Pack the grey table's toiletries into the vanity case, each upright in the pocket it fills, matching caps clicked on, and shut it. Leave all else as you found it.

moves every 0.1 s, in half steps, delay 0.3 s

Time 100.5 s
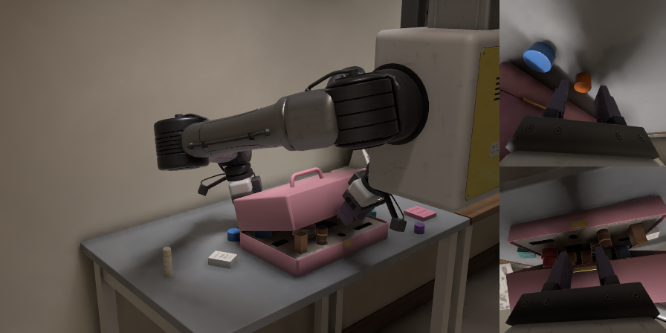C517 R555618539464582544422500437040e564557597 L500637584522598497510501599045e467567511

L500506500502500499460
L499502498500500500460
L500498500
L501498502500500500463
hold
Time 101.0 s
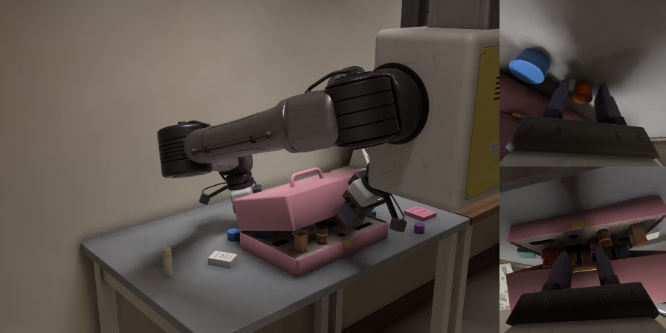C517 R555618539464582544422500437040e564557597 L500642584522597498510500599045e468570511

L498498501
L497486499
L491468499500498500500
L471444498500488500500
R498498501 L450426492499474498500
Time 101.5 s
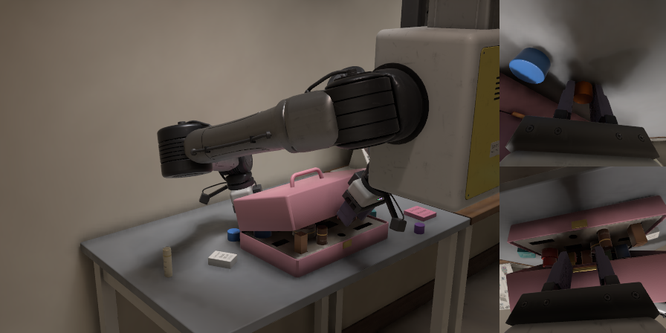C517 R555618539464582544422500437040e564557597 L500642584522597498510500599028e468570511

R497490503 L434416474499460496500e452450443
R495478508 L430418452499450496500
R487458516500500500500 L432426430500442500500
R480438527500500500500 L436436411500434500500
R469426538494500496500e540420547 L441448396500430500500
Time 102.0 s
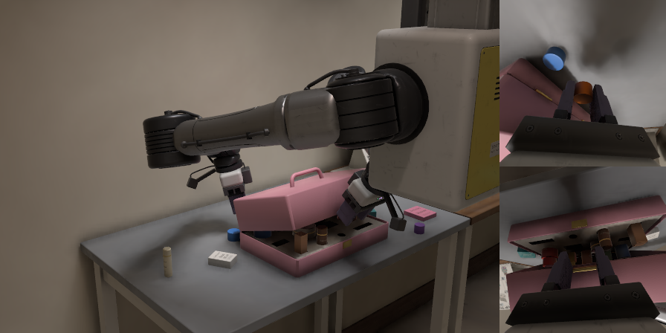C517 R555617539465583544422500437040e565557598 L492627581523597501493500600028e461562504

R464420546487500490500 L446460388498430501500e466466363
R457422555482500486500 L453472385498434501500e479468367
R452428559481500484500 L459480389498438501500
R448438565479502485500 L466488402498446501500
R445444568478502483500 L474492422498458501500
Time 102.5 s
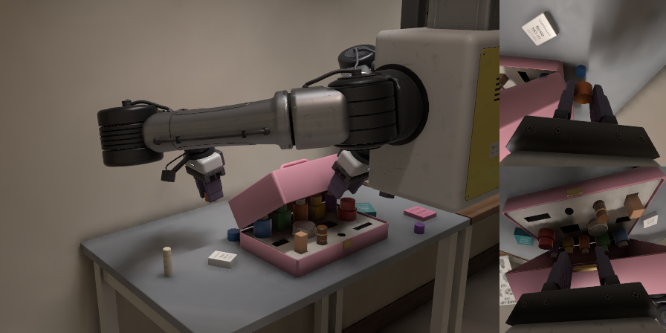C517 R550602546468586539423500437040e573541607 L476612558518597514440500580028e449553473

R441454574476502482500 L485498454498476501500
R438464578475500480500
R438474578475500480500
R440484577476502482500
R445494568478502483500
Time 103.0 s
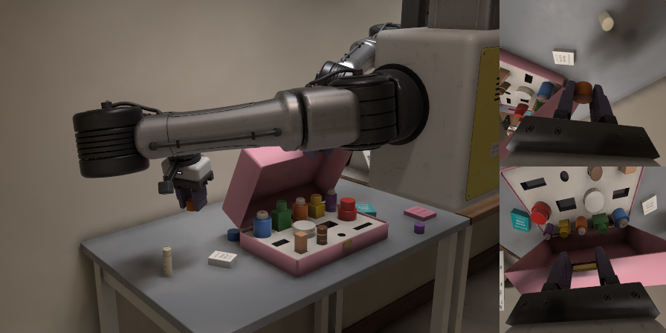C517 R537586562483596521423500437040e592530618 L468608535510598519412500548028e449549448

R454500558482502486500
R467504543487500488500
R478506528491500493500
R489504515
R493504509499500498500
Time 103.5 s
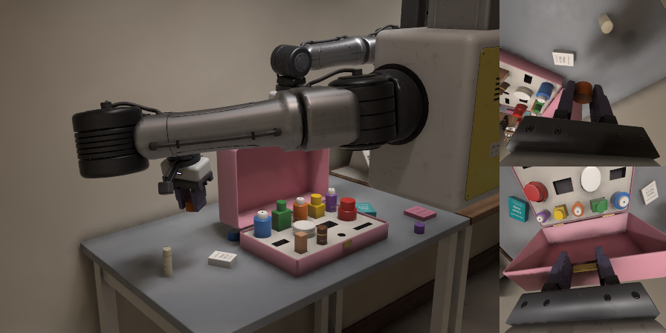C517 R523581580500600500422500437040e594533620 L468608535510598519412500548028e449549448

hold
hold
hold
R500502500500500500512
hold
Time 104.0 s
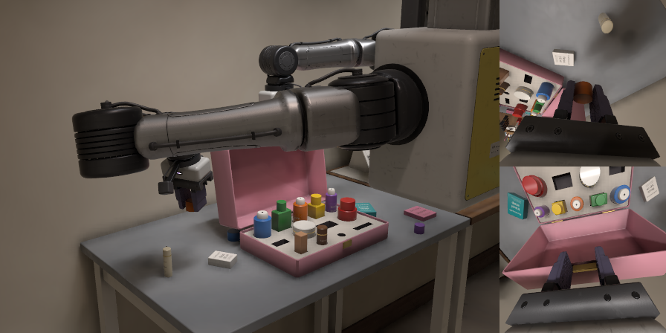C517 R519582584504600495422500437040e592534619 L468608536510598519412500548028e449549448

hold
hold
hold
hold
hold
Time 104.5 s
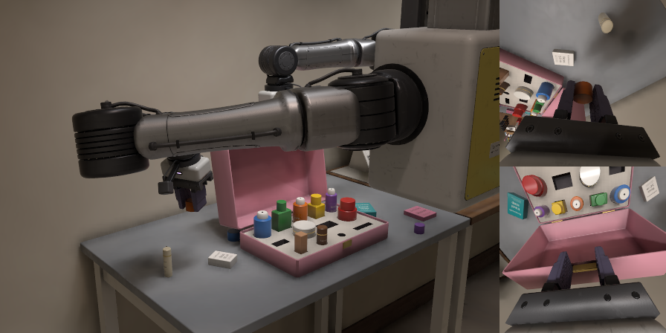C517 R519582584504600495422500437044e592535619 L468608536510598519412500548028e449549448

hold
R500496500 L500496500
R500486500e500480500 L500486500e499486498
R500472500e500466500 L500472500e499470498
R500458500e500456500 L500458500e499458498
R500452500e500456500 L500450500e499456498
R500452500e500456500 L500452500e499458498
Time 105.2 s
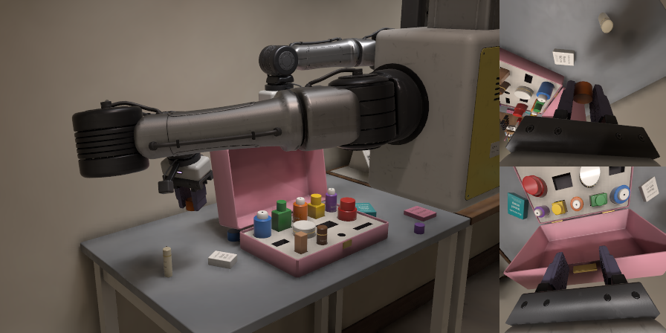C517 R519581584504600495422500437052e592533619 L468607535510598519412500548028e449548448

R500456500e500460500 L500458500e499460498
R500462500e498464501 L500464500e500464500
R500460500e500458500 L500458500e500458500
R500458500e500456500 L500458500e500456500
R500458500e500458500 L500458500e500456500
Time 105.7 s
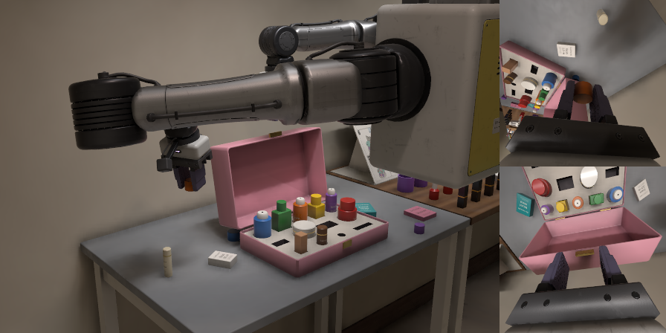C517 R519570584503600495422500437052e592522619 L468596536510598519412500548028e449537447

R500460500e500460500 L500460500e500458500
R500462500e500460500 L500460500e500460500
R500460500e500458500 L500460500e499460498
R500462500e500460500 L500462500e500462500
R500472500e498468501 L500472500e500464500
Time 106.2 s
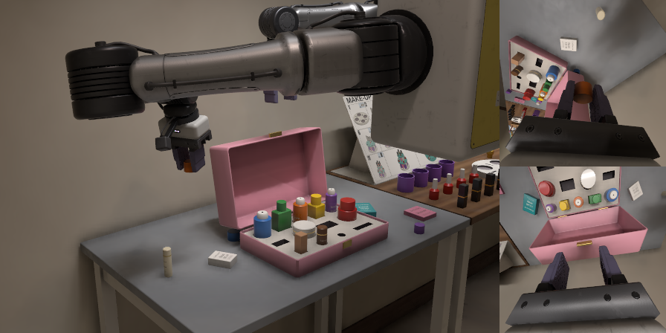C517 R519559584504600495422500437052e592511619 L468585535510598519412500548028e449526447

R500486500e498480501 L500486500e499478498
hold
hold
hold
hold
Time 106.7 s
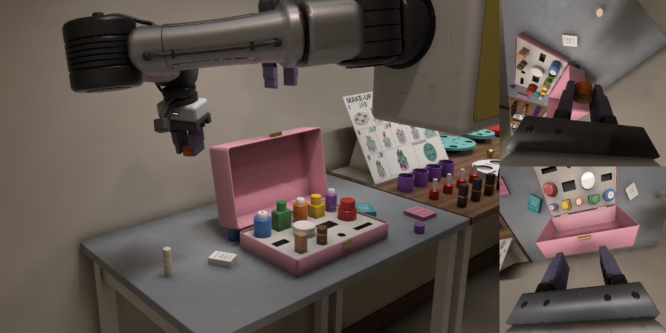C517 R519551584504600495422500437052e592503619 L468577536510598519412500548028e449517448

R532520516496506495516 L528512517500488500500
R565544531491512493500 L556528534500476500500
R594564543485516489500 L577538545502468499500
R601572545482520488500 L578538547502462499500
R602578542477524485500 L576538546500458500500e505532580
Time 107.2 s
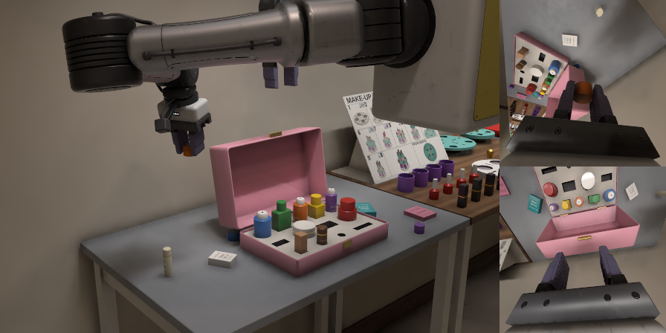C517 R521552585504600494422500438052e594503620 L469578536510598519411500545028e448518449

R601578540475526486500 L576540548499454498500e510534588
R601582538473528487500 L581542548500450500500
R598586533472530487500e600550502 L581542548500448500500
R593594529470530488500e588548496 L580542546500448500500
R583600526468530489500e576550490 L578542547502448499500
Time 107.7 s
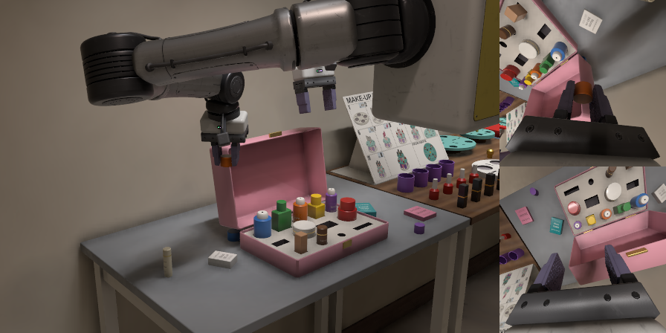C517 R546571596512596476411500454068e619516627 L489588548503598522401500513028e449526468

R569608518469528491500 L576544548502450499500
R556616511472526494500 L576544546500452500500
R543620505474522495500 L575546544500456500500
R533622502475520497500 L575546544500462500500
R521612498480516499500 L572546541500468500500
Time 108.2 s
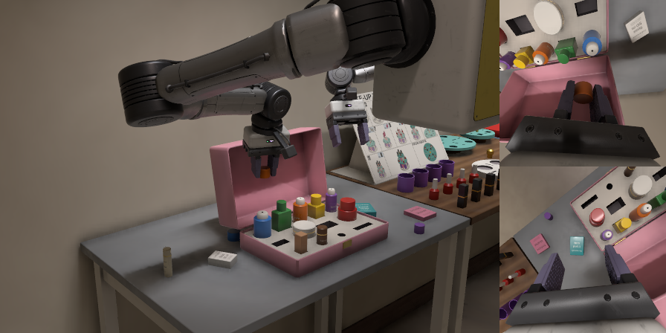C517 R568596603512584447402500479068e640530626 L509599561493597521405500468028e458541492

R514596497485512499500e482554481 L564544538502472499500e561540553
R505566496 L539538524502484499500
R500538500 L514528508
R496516500 L499516498500500500500
R498506501500500500500 L497506499
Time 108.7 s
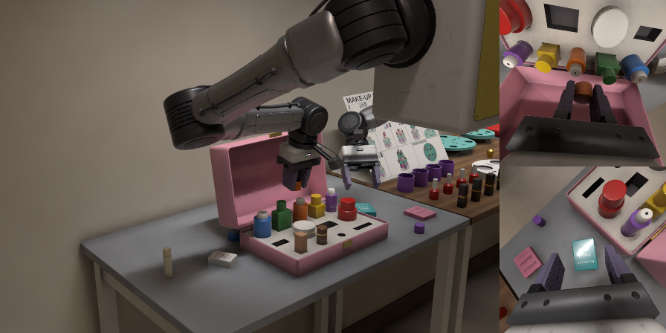C517 R576625603504571430400500495068e641547620 L528611572487598517421500439028e475554509

hold
hold
hold
hold
R503514501 L500506500
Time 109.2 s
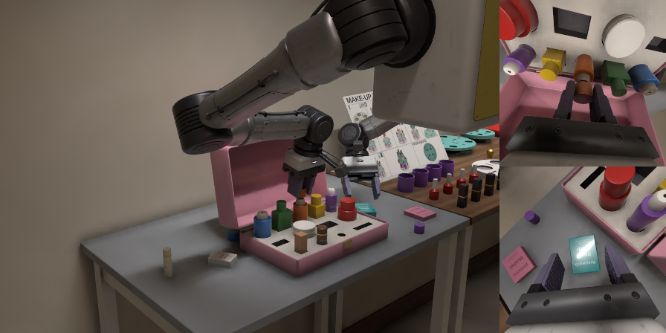C517 R576630603504571429400500495068e639550619 L530615573486598517422500437028e477557510

R503528503500498500500 L502512499
R502540499 L501520497
R500540500 L501524497
R502530499 L500532500
R500516500 L501536502
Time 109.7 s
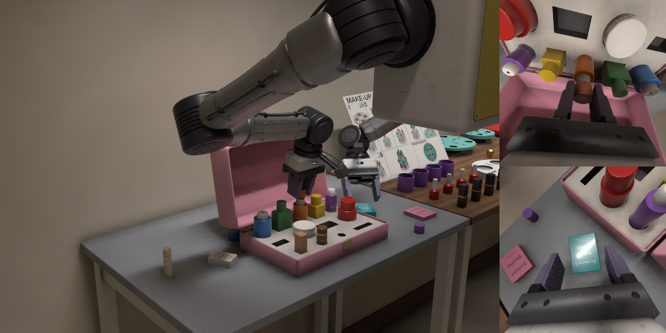C517 R577633604504571429400500495068e638552618 L530616573486598517422500437028e477557510

L500530500
L499528498
L500516496
L500504496
L501502497
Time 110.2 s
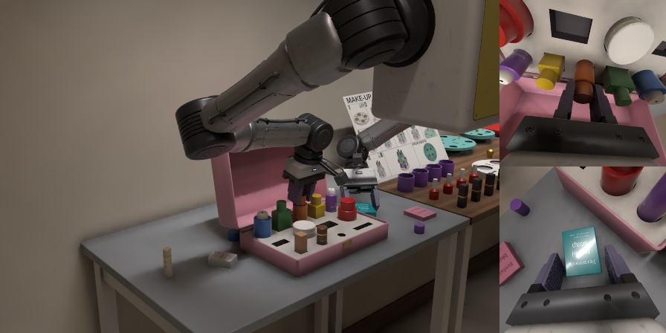C517 R576639604504571429400500494068e635555616 L530620573486597517422500437028e479559510

hold
hold
L499502498
R502500499500500500476 L499502498500500500510
L499502498500500500508
hold
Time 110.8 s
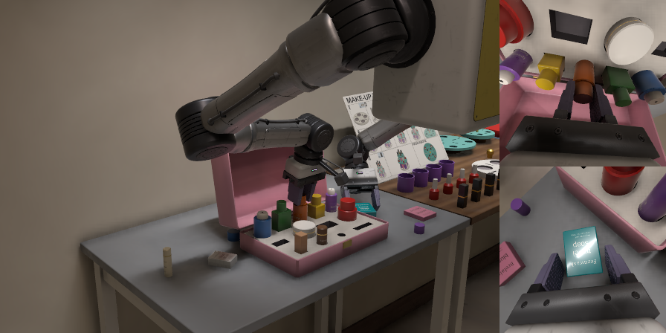C517 R577639604504571429400500494068e635555616 L530620573486597518422500437028e478560509

hold
hold
hold
R500498500 L500496500
R500486500500500500492 L500484500e494486507
R498468501503500501500 L497468497
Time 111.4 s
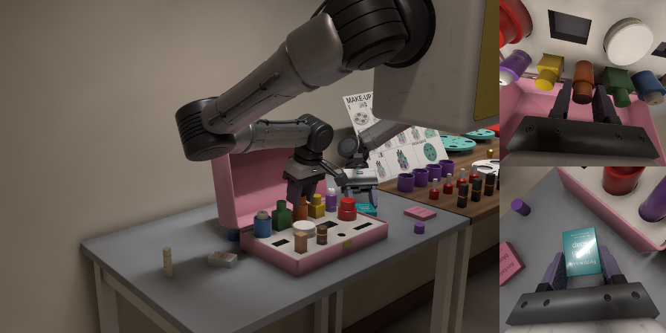C517 R577639603504571429400500494052e636555616 L530620573486597518422500437036e478560509

R494442496518494502500 L479444485497500499500
R487420488533486502500e522430530 L458430465497502497500
R473406474549478505500 L426438443494504496500
R460400462557474510500 L402458429494506496500
R448404447563472514500 L387478424492508495500e427456395
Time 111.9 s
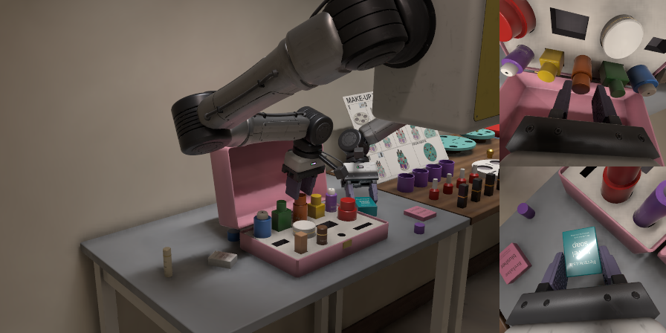C517 R576633603505574433400500493052e639551619 L529614572486598517422500437036e475556509

R441414435567472517500 L387492424491510493514e437454392
R430434424568472521500 L384504427489510494500e449458391
R425456417568472525500 L383510429489508494500e462462395
R428486414567472528500 L380514433486508492500
R436508418566472532500 L382516438488508492500
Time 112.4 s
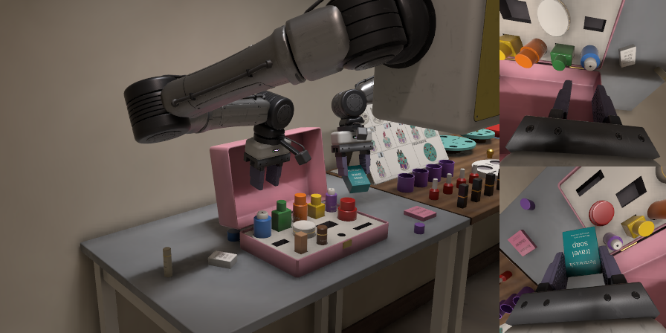C517 R566609593506598480404500471052e635533625 L505604554492599512419500442036e458545486

R448530426563472536500 L389516446489506494500
R461546438557474538500 L405516455492506497500
R480560454547478533500e433570444 L443510475495504498500
R497564469539482528500e455560451 L477504492
R504552488524490517500
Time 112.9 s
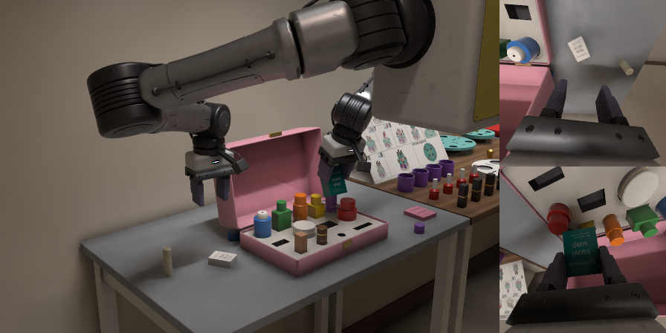C517 R549606572478590537415500448052e604540619 L475607538499600502415500448050e451537462

R503534497
R501516502
R498506501
hold
hold
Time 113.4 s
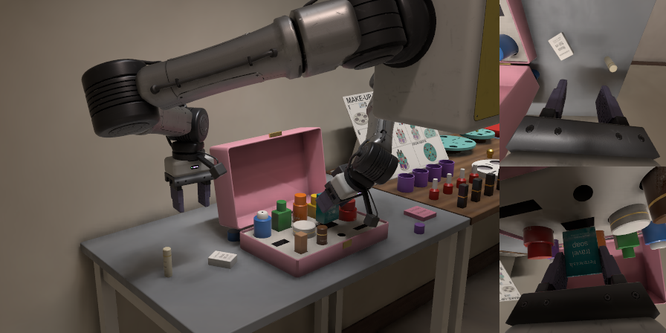C517 R547620564456570555422500438052e594553608 L467608534500600500414500449050e451535459

hold
R502506499500498500500
R501512497
R501516497500498500500
R500518500e513518495
R500526500e523530493
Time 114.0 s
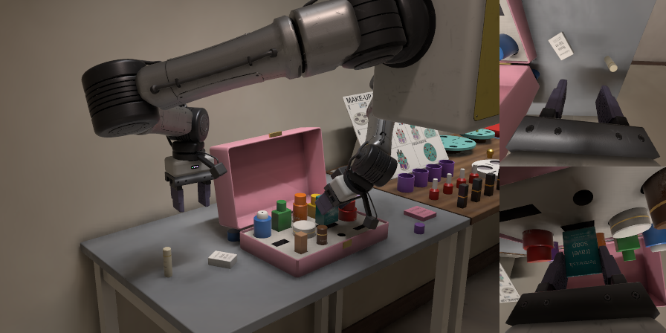C517 R547621564456571555422500437052e594554608 L467608534500600500414500449050e451535459

R502534499e520532490
R502528499
R500518500 L500500500
R500508500
hold
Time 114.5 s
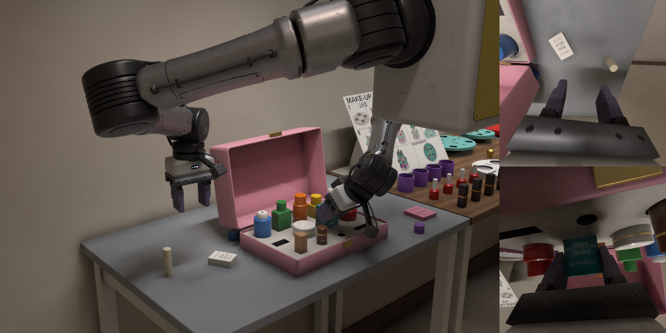C517 R547627564455571555423500437052e598559607 L467608534500600500414500449050e451535459

hold
R500500500500500500510
R500500500500500500507
hold
hold
R500498500
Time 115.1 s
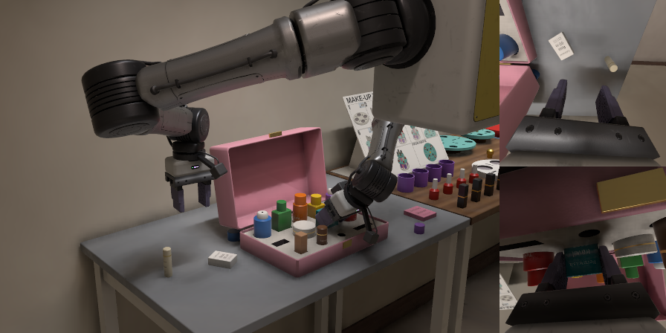C517 R547629564455571555423500437052e598561606 L467608534500600500414500449050e451535459

R500486500
R500468500
R497436508493500494500e499458526
R489410515487500488500e500434539
R471394526478500481500e501412547
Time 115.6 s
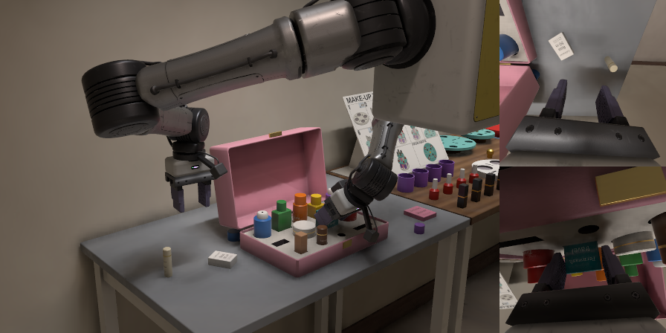C517 R547627564455571554423500437059e598560606 L467608534500600500414500449050e451535459

R459394533472502477500e503404546
R448394537466502472500e502400540
R440398540462500469497e501404532
R436404544459500466500e498414522
R435410542459502466500e490428513
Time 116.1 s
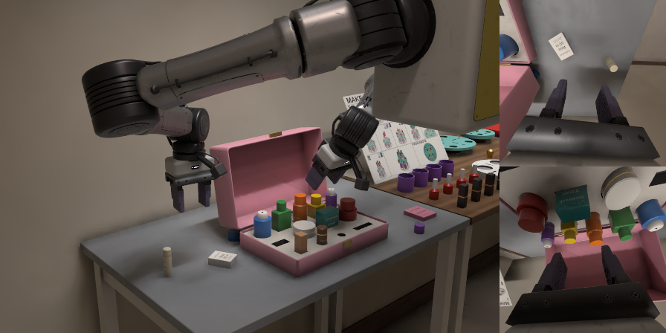C517 R541604570467585541422500437059e598543615 L467609534500600500414500449050e451535459

R440416538461502470500e482444503
R445428534463500471500
R454446531469500475500
R464464524476500482500
R480492514487500490500
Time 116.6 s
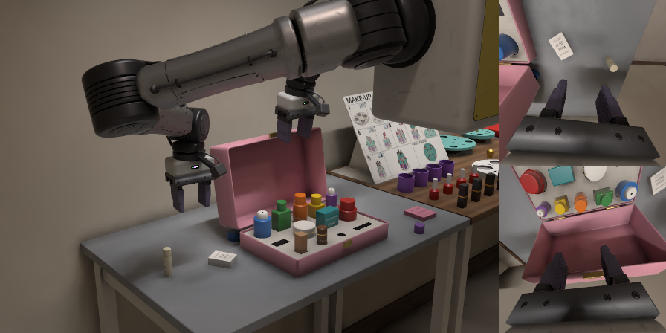C517 R525580580493599509422500437056e597523620 L467609534500600500414500449050e451535459

R493512505
R502518499
hold
R500502500500500500500
hold
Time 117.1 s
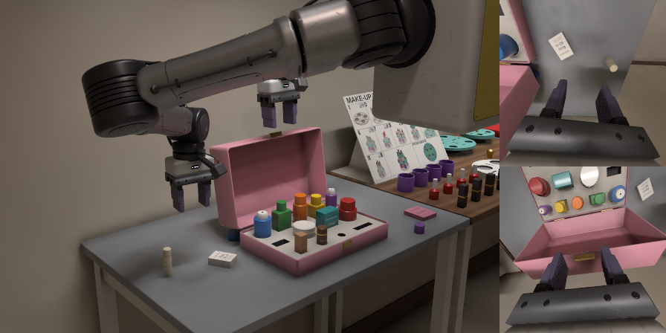C517 R519576584505600495422500437056e592520618 L467608534500600500414500449050e451535459

hold
R500514500
R500526500
R500530500
R500524500
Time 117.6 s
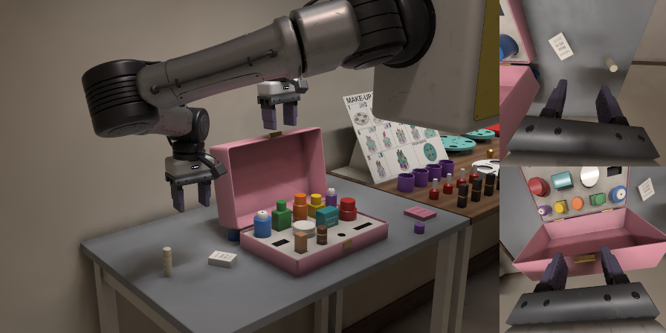C517 R519576584505600495422500437056e592521618 L467608534500600500414500449050e451535459

R500514500
R500506500500500500460
R500502500500500500460
R500502500500500500460
hold
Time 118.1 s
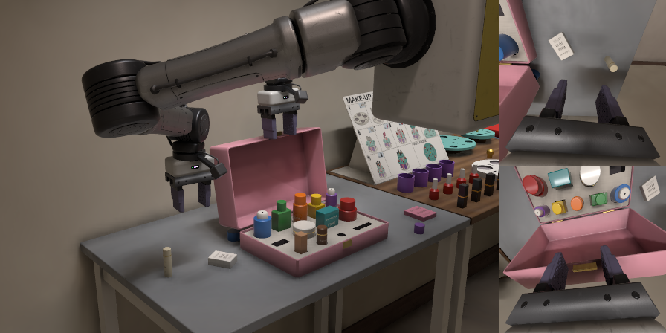C517 R519582584505600495422500437056e591524618 L467608534500600500414500449050e451535459

R500500500500500500460
R500500500500500500460
R502498499
R506498493503500501500
R513496484506500504500
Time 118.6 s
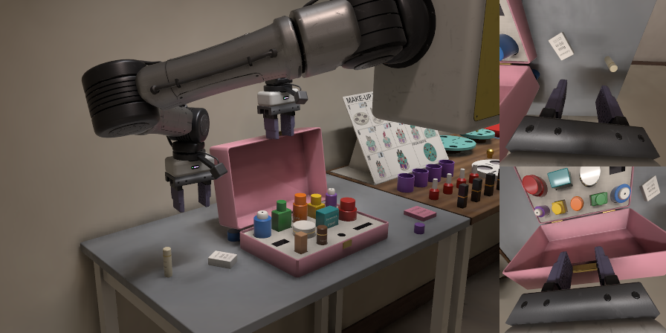C517 R519582584505600495422500437040e591525618 L467608534500600500414500449050e451535459

R525496469509500507500
R537498456513500512500e511488506
R548502441519500516500
R556510429522500517500
R562520422524500518500
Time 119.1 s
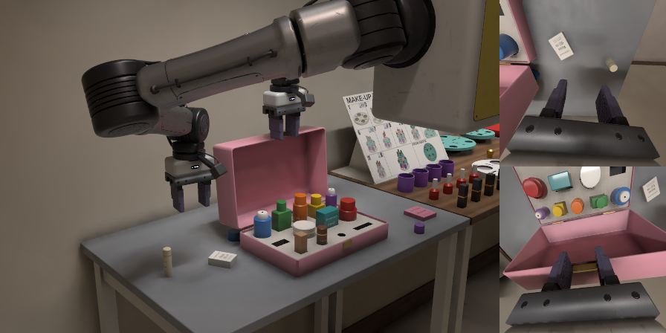C517 R522582580500600500422500437040e593524618 L467608534500600500414500449050e451535459

R562530422524500518500
R559540426524498517500
R556548429524498517500e461548470
R554558434524500517500e457562461
R550564440521500515500e459568454 L501504504497498499500
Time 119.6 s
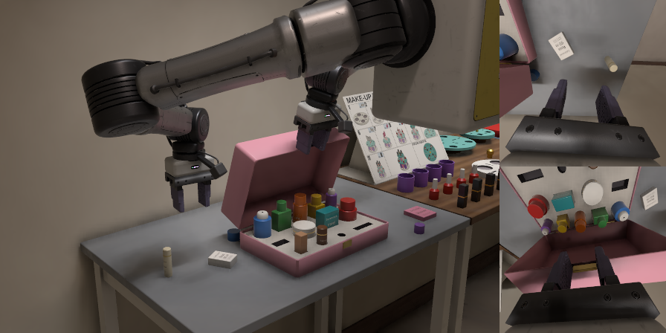C517 R536586562482596522422500438040e593526618 L467608534500600500414500449050e451535459

R541564450518500512500e467570455 L506520532488484492500
R531556462514500509500e473558459 L513540566476468482500
R518540476508500505500 L523554592466456472500
R512526487505500502500 L530558600464450467500
R506514493 L542556597467450464500
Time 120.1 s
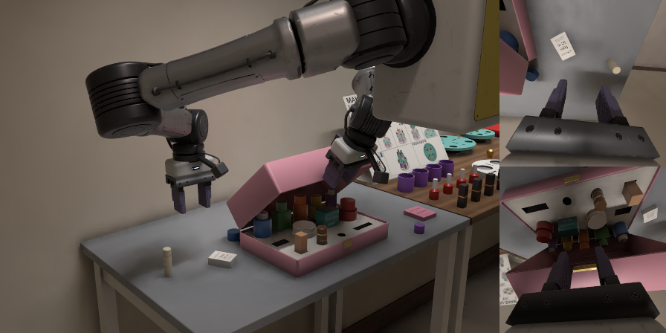C517 R549601547468587539422500437040e583541608 L468611538504600495418500443050e451537463

R501504497500500500500 L547552589470452462500
R500500500 L556548579474456461500
L563540568479460461500
L556534545487470471500
L532528517494486485500
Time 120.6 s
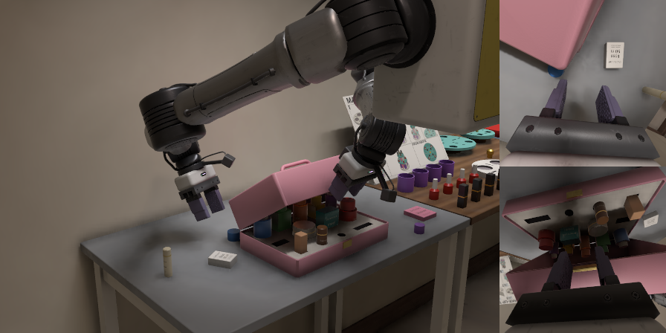C517 R551605544466584542422500437040e581548603 L478625562542588475449500414050e465551496

L511520500499496496500
L501510497
hold
hold
hold
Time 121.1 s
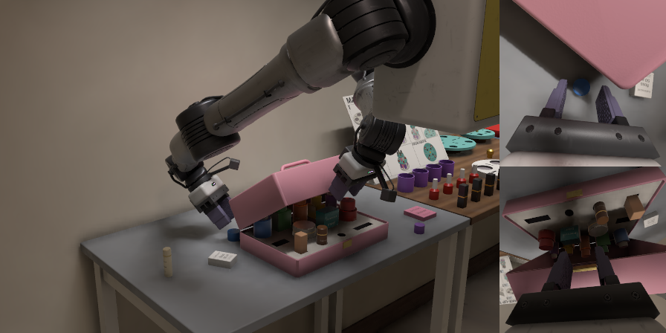C517 R551605544466584542422500437040e581548603 L487632570560576477465500407050e479560510

L507512497
L515522494e505506502
L521532492
L517532494
L513526495
L507514497500500500460
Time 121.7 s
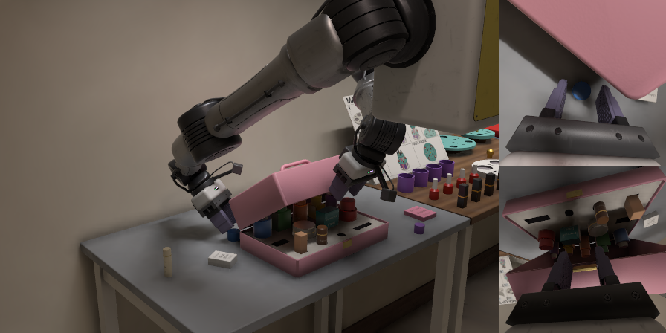C517 R551605544466584542422500437040e581548603 L489635569560577477464500407050e480561510

L500504500500500500460
L500500500500500500460
L500498500500500500460
L500500500500500500465
hold
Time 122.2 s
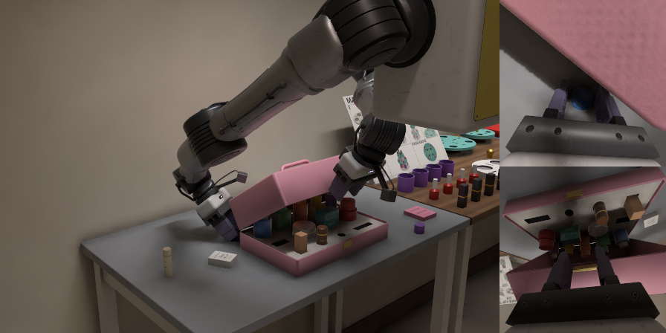C517 R551605544466584542422500437040e581548603 L491640568560576477464500407040e483563511

L498498501
L494488502
L484474502501498502500
R495492504497500499500 L462456480501488502500
R491482510497500497500 L441444452500476500500
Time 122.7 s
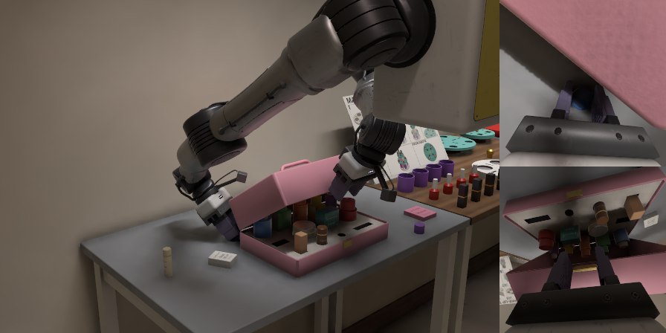C517 R551605544466584542422500437040e581548603 L491640568560576477464500407032e483563511

R483468522493500494500 L432434423500466500500e403466370
R474454532490500491500 L440426412500460500500e409458353
R462442547485500489500 L451420405499456498500
R453438557482500486500e533424547 L460420406499456498500
R446442566478500483500 L470424411499462498500
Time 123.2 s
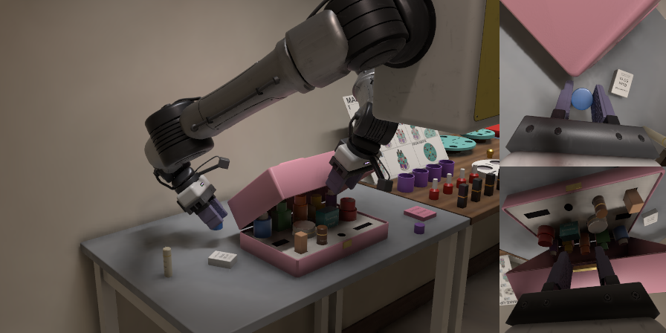C517 R549601547469587538422500437040e582544606 L480626558562578489482500402032e468558494

R444448571478502481500 L478434425501470497500
R439458575476502482500 L486460454501482497500
R438468578475502480500
R438478578475502480500
R441488574476502482500e501486502
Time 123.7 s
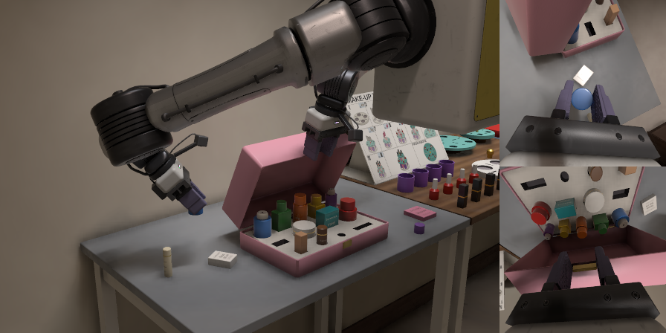C517 R537586562483596521423500437040e591528617 L471608536563577510515500401032e454546457

R451496562481502484500e493490498 L499500498
R461502549484502487500
R472504534490502491500
R481504522493502494500 L500498500
R488504513497500497500
